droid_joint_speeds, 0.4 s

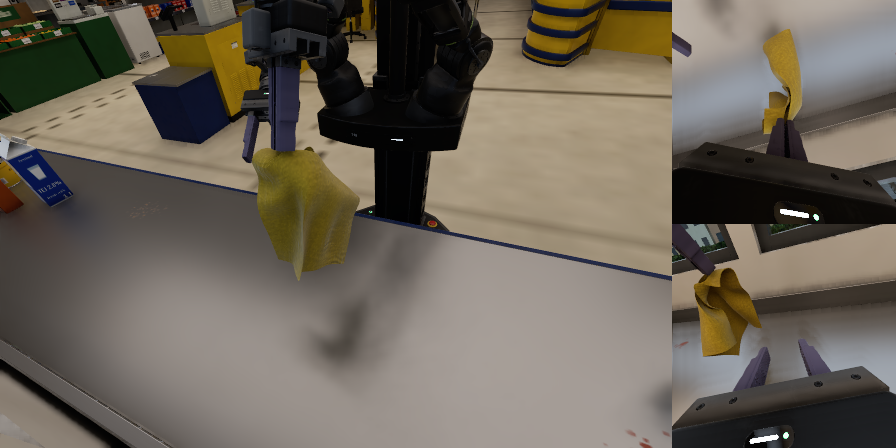R joints -86 36 -85 137 -38 -30 42, 580 -111 1035, 85 22 -47, 25 -97 -1, 50. L joints -38 55 -44 35 11 79 161, 707 43 1148, 41 0 -91, 46 87 20, 3. Torso joints 541. Camera 1010 270 1329, -65 -36 -67, -40 91 -10

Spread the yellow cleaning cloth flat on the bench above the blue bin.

[0.00, 0.00, 0.00, 0.00, 0.00, 0.00, 0.00, 0.55, 0.01, 0.01, 0.00, -0.03, 0.00, 0.01, 0.00, 0.95, 0.000]
